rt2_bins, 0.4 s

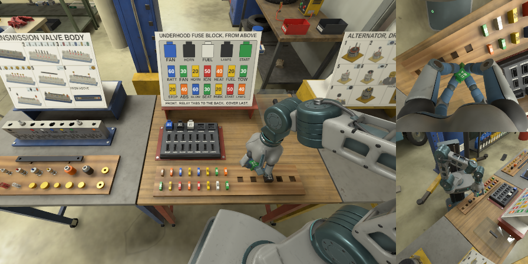R 335 147 111, -1 0 -100, 66 75 0, 22, tips 0 -20 156, 20 0 156, 0 21 157, -21 0 157. Base. Head 29 54. Camera 3 198 677, 51 28 -81, 48 -88 0

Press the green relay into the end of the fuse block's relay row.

0 148 166 131 128 127 185 244 128 128 128 128 128 128 128 128 128 128 128 128 128 128 128 128 128
